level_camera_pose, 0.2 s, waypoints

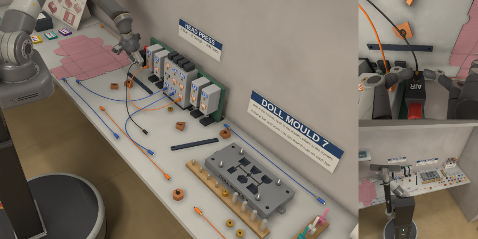R -172 1011 1600, 20 97 16, -61 0 79, 20, tips 0 -23 158, 30 125 157, 0 21 160, -30 125 157. Base. Camera 1107, 4 66 75, 100 -6 0
R457753650520597516439500579020t500500500i500500500m500500500r500500500 B500500500

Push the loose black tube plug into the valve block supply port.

R456751650520597516439500579020
